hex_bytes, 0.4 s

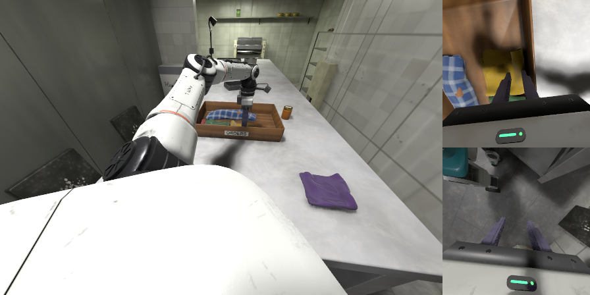R 323 314 -271, 0 100 0, 95 0 31, 61. L 118 387 676, 0 100 0, -12 0 -99, 29. Base. Head 72 38. Camera 444, 0 62 79, 100 0 0

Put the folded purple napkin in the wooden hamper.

8008008008008008008628058116058627FB7FFC58800800800800800
